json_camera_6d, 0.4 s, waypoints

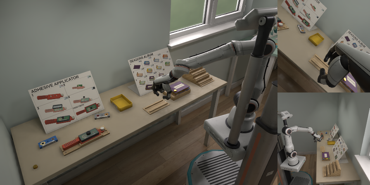R 150 33 1377, 4 84 54, -71 -36 61, 18, tips 24 39 155, 24 95 157, 9 62 105, -14 56 94, -30 56 84. Base. Camera 924, -4 -84 -54
{"arm": {"position": [0.150, 0.033, 1.377], "rotation": [-0.702, 0.411, -0.582, -0.711, -0.355, 0.607], "gripper": 0.018, "thumb": [0.024, 0.039, 0.155], "index": [0.024, 0.095, 0.157], "middle": [0.009, 0.062, 0.105], "ring": [-0.014, 0.056, 0.094], "little": [-0.030, 0.056, 0.084]}, "base": [0.000, 0.000, 0.000]}

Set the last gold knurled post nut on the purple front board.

{"arm": {"position": [0.150, 0.033, 1.376], "rotation": [-0.702, 0.413, -0.580, -0.711, -0.355, 0.607], "gripper": 0.017, "thumb": [0.024, 0.039, 0.155], "index": [0.024, 0.094, 0.157], "middle": [0.009, 0.061, 0.105], "ring": [-0.014, 0.056, 0.094], "little": [-0.030, 0.056, 0.084]}, "base": [-0.020, 0.065, -0.001]}
